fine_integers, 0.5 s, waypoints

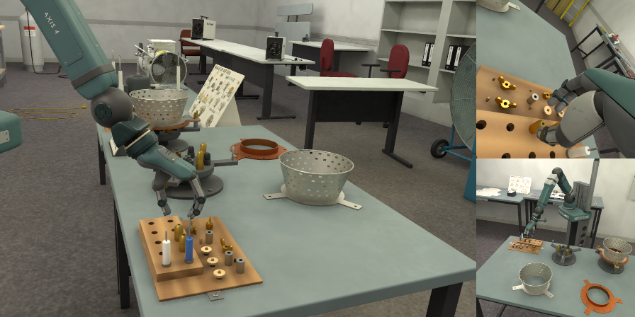R 582 216 82, 5 2 -100, 93 36 6, 36, tips 15 22 124, 24 72 125, 6 73 126. Base. Camera 1054 -402 459, -46 83 -32, 86 50 5
58232,21585,8213,17627,25597,758,3598,1531,2153,12448,2388,7232,12540,641,7269,12552,0,0,0

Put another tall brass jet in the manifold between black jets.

58437,21073,6960,17687,25492,720,2913,1531,2653,12448,2388,6732,12540,641,6769,12552,11,0,2
